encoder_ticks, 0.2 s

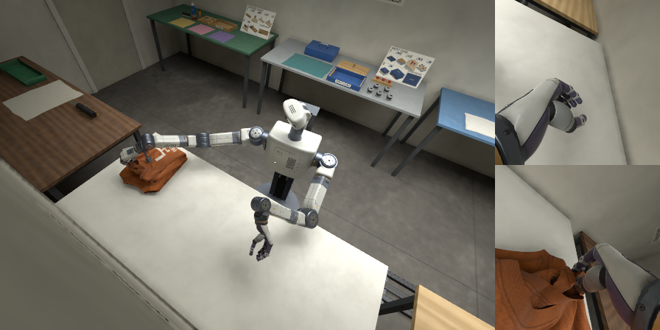R joints 63 62 -16 41 30 -58 -5, 557 -838 98, 4 -36 -93, 80 -55 24, 0, tips 5 39 123, 21 51 125, 8 57 128, -13 47 122, -28 49 110. L joints 69 3 -46 83 -1 -113 152, 710 73 175, 86 -18 -47, 1 -93 37, 24, tips 15 -27 124, 21 -66 125, 4 -67 125, -12 -67 122, -28 -69 109. Torso joints 522. Base. Camera 1035 116 1183, -59 -23 -77, -44 89 7
2763,2758,1865,2520,2393,1393,1988,0,5,39,123,21,51,125,8,57,128,-13,47,122,-28,49,110,2836,2084,1522,2994,2032,767,3778,24,15,-27,124,21,-66,125,4,-67,125,-12,-67,122,-28,-69,109,522,0,0,2048

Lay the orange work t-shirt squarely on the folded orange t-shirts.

2761,2758,1866,2524,2393,1391,1991,0,20,77,103,19,30,115,5,38,118,-13,47,122,-27,49,110,2836,2084,1522,2994,2032,767,3778,24,15,-27,124,21,-66,125,4,-67,125,-12,-68,122,-28,-69,109,522,0,0,2048
